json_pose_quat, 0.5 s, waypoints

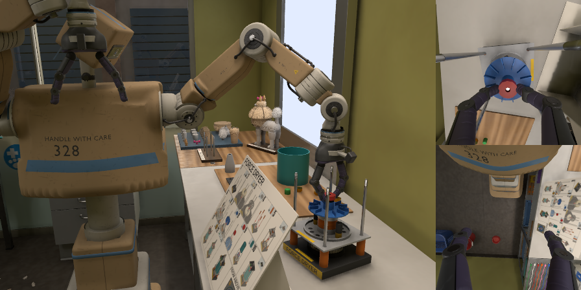R 281 46 475, 0 0 -100, 0 100 0, 126, tips 0 -74 146, 0 74 147. L 279 632 190, 0 0 -100, 23 -97 0, 24, tips 0 20 145, 0 -21 146. Base. Camera 1141 190 576, -95 16 -26, 17 99 -2
{"right": {"position": [0.281, 0.046, 0.475], "rotation": [0.001, -0.001, 1.000, -0.001], "gripper": 0.126, "thumb": [0.000, -0.074, 0.146], "index": [0.000, 0.074, 0.147]}, "left": {"position": [0.279, 0.632, 0.190], "rotation": [0.001, -0.994, -0.113, -0.001], "gripper": 0.024, "thumb": [0.000, 0.020, 0.145], "index": [0.000, -0.021, 0.146]}, "base": [0.000, 0.000, 0.000]}

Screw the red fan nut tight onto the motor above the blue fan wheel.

{"right": {"position": [0.281, 0.045, 0.475], "rotation": [-0.001, 0.000, 1.000, 0.000]}, "left": {"position": [0.280, 0.633, 0.190], "rotation": [0.000, -0.985, 0.174, 0.000], "gripper": 0.035, "thumb": [0.000, 0.028, 0.146], "index": [0.000, -0.028, 0.146]}, "base": [0.001, 0.000, 0.000]}
